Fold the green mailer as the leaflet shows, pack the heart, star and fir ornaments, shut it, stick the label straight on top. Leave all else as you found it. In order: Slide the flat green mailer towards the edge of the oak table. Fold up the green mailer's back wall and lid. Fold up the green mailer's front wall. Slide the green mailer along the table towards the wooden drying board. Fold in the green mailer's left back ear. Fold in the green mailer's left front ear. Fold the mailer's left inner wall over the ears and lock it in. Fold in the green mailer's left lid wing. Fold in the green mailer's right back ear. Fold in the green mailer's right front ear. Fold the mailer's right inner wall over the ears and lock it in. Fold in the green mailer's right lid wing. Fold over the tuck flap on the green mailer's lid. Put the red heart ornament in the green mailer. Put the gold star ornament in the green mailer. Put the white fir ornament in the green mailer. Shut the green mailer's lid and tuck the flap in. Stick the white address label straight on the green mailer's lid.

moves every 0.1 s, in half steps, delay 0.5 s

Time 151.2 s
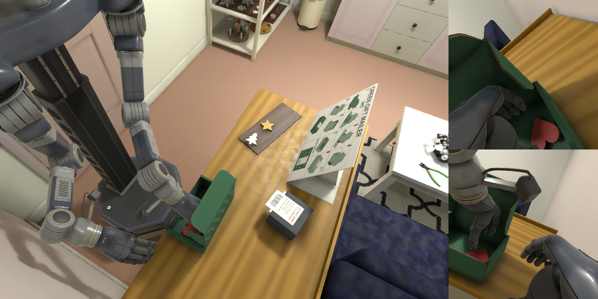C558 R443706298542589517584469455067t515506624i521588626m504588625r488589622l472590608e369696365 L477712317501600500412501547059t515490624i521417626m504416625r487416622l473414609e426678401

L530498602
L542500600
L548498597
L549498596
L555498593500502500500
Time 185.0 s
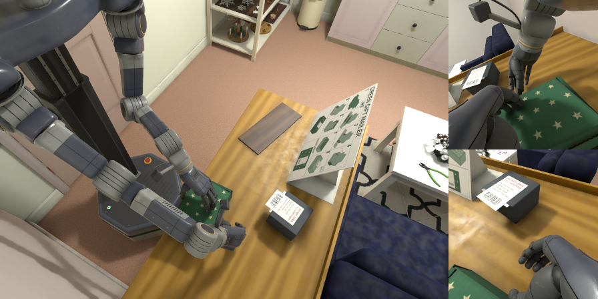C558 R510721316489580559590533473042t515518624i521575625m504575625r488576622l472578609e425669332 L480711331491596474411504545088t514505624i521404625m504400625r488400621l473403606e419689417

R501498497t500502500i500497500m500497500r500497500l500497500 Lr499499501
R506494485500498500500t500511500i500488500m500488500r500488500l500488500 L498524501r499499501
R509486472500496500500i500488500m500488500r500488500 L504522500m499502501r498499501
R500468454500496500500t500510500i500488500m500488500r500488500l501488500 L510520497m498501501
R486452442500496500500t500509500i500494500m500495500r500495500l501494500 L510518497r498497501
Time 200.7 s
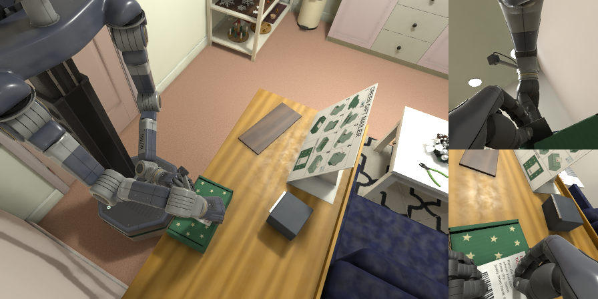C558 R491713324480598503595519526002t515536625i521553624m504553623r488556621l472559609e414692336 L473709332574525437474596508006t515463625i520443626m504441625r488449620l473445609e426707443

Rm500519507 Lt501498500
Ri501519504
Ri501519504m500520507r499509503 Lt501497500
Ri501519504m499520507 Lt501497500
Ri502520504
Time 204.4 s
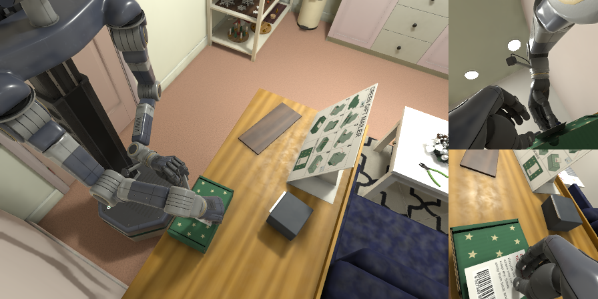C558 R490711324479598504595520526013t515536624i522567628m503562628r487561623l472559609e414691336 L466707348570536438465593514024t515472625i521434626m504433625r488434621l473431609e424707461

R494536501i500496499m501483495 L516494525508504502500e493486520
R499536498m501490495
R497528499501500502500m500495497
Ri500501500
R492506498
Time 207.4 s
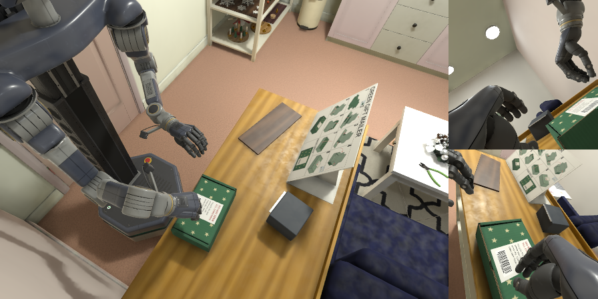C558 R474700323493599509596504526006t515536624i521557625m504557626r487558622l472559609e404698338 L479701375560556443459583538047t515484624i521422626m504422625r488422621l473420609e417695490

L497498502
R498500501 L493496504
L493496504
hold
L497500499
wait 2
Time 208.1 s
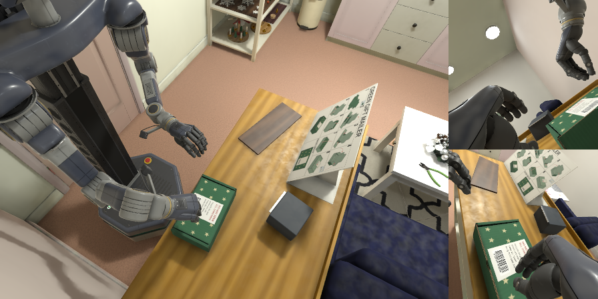C558 R474700322494599510597503526005t515536624i521557625m504557626r487558622l472559609e404698337 L479701375560556443459583538047t515484624i521422626m504422625r488422621l473420609e417695490

R491490491502504495500t500492500i500508500m500508500r500508500l500508500
R486482483502510487500t500484500i500516500m500514500r500516500l500512500
R479478475502514483500t500481500i500519500m500519500l500517500
R473480472501518481500r500511500l500513500
R467484470498520480500r500507500l500509500
R464488472496520481500i500502500
R464490472496520481500
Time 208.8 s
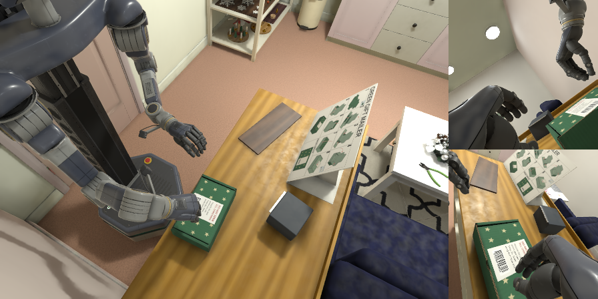C558 R473699321496599510597502525008t515535625i521558625m504559626r487559622l472561609e403698337 L479701375560556443459583538047t515484624i521422626m504422625r488422621l473420609e417695490

R464492472497520483500
R464492472496520484500
R464492472496520484500
R468494476496518484500
R474496482498514488500
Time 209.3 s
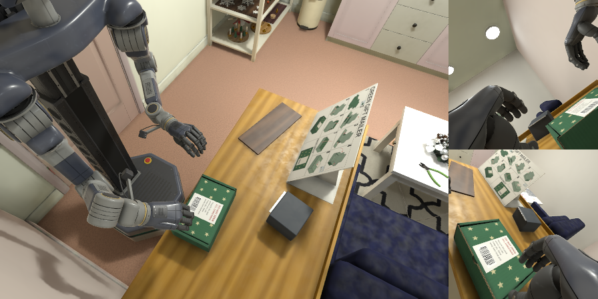C558 R467694313515598509598484508046t515516625i521577625m504577626r487577622l472580610e395702341 L478701375560556443459583538047t515484624i521422626m504422625r488422621l473420609e417695490

R485496490499508494500
hold
hold
hold
hold
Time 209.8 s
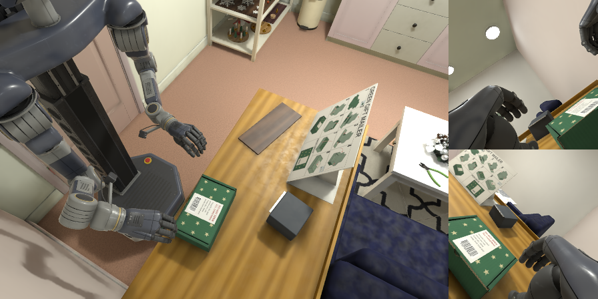C558 R458692305532595501594468491046t515516625i521577626m504578626r487578622l472580610e385706348 L478701375560556443459583538047t515484624i521422626m504422625r488422621l473420609e417695490

hold
hold
R498500501
hold
hold
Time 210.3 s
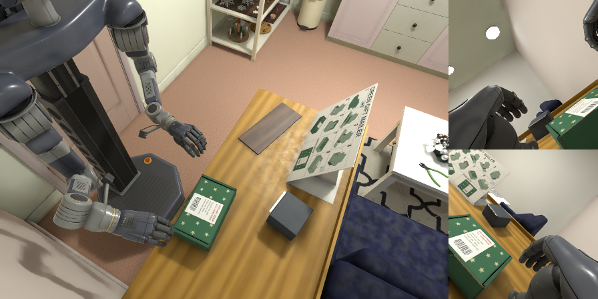C558 R457692304534594499593466487046t515516625i521577626m504578626r487578622l472580610e384706349 L479701375560556443459583538047t515484624i521422626m504422625r488422621l473420609e417695490

hold
hold
hold
hold
hold
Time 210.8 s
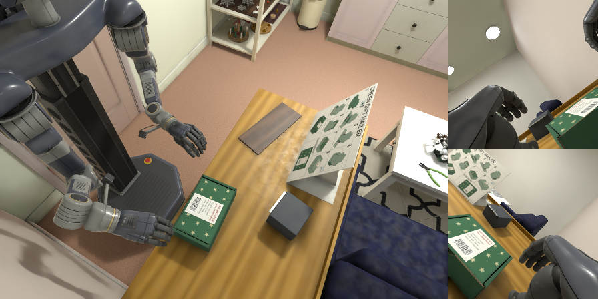C558 R457692304534594499593466487046t515516625i521577626m504578626r487578622l472580610e384706350 L478701375560556443459583538047t515484624i521422626m504422625r488422621l473420609e417695490

hold
hold
hold
hold
hold
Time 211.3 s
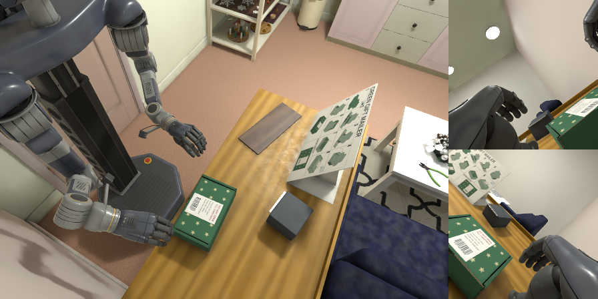C558 R457692304534594499593466487046t515516625i521577626m504578626r487578622l472580610e384706350 L478701375560556443459583538047t515484624i521422626m504422625r488422621l473420609e417695490

done
